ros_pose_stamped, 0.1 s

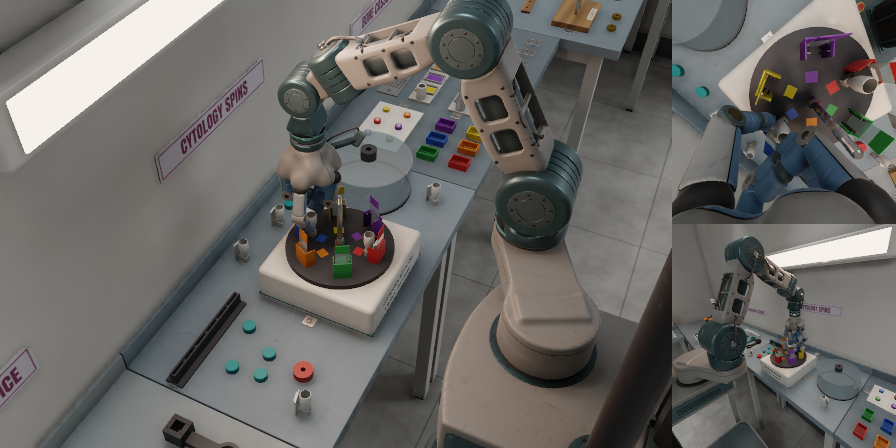R 510 -111 139, -2 3 -100, -16 99 3, 38, tips 0 -30 157, -23 0 96, 0 27 157, 16 0 128. Base. Camera 25 736 1055, 33 -64 -69, -89 -45 -1
pose: {position: {x: 0.5099, y: -0.1106, z: 0.1387}, orientation: {x: 0.081, y: -0.997, z: -0.014, w: 0.008}}
gripper: {position: 0.0381}
thumb: {thumb_x: 0.0000, thumb_y: -0.0297, thumb_z: 0.1569}
index: {index_x: -0.0225, index_y: 0.0000, index_z: 0.0964}
middle: {middle_x: 0.0000, middle_y: 0.0275, middle_z: 0.1572}
ring: {ring_x: 0.0156, ring_y: 0.0000, ring_z: 0.1279}
base: {forward: 0.0000, left: 0.0000, turn_left: 0.000}

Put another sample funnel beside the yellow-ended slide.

pose: {position: {x: 0.5100, y: -0.1106, z: 0.1388}, orientation: {x: 0.081, y: -0.997, z: -0.014, w: 0.008}}
gripper: {position: 0.0343}
thumb: {thumb_x: 0.0000, thumb_y: -0.0273, thumb_z: 0.1574}
index: {index_x: -0.0234, index_y: 0.0000, index_z: 0.0979}
middle: {middle_x: 0.0000, middle_y: 0.0266, middle_z: 0.1576}
ring: {ring_x: 0.0188, ring_y: 0.0000, ring_z: 0.1247}
base: {forward: 0.0001, left: 0.0000, turn_left: 0.000}
